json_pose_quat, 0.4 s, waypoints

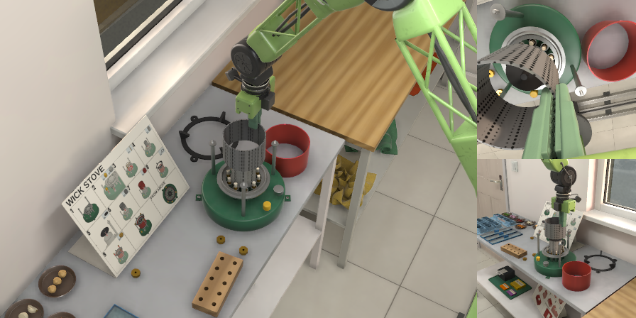R 807 -144 227, 0 -1 -100, 1 -100 1, 2. Base. Camera 246 886 1445, 33 -57 -75, -86 -51 0
{"arm": {"position": [0.807, -0.144, 0.227], "rotation": [0.003, 1.000, 0.004, 0.002], "gripper": 0.002}, "base": [0.000, 0.000, 0.000]}

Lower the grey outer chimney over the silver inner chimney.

{"arm": {"position": [0.808, -0.144, 0.193], "rotation": [0.000, 1.000, 0.004, 0.000], "gripper": 0.000}}
